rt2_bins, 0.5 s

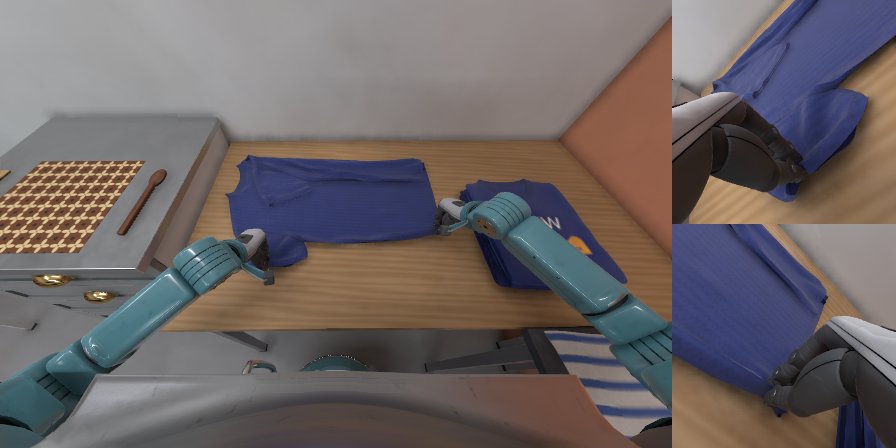R 498 -292 825, 0 0 -100, 100 0 0, 0, tips 15 38 125, 22 50 125, 7 49 125. L 392 185 839, 0 0 -100, -100 0 0, 0, tips 15 -39 125, 22 -51 126, 6 -50 125. Base. Head 0 55. Camera 139 0 1355, 57 0 -82, 0 -100 0

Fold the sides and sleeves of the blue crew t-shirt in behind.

0 131 127 137 127 128 128 255 128 128 128 128 128 128 128 128 128 144 129 147 129 130 128 255 128 128 128 128 128 128 128 128 128 128 128 128 128 128
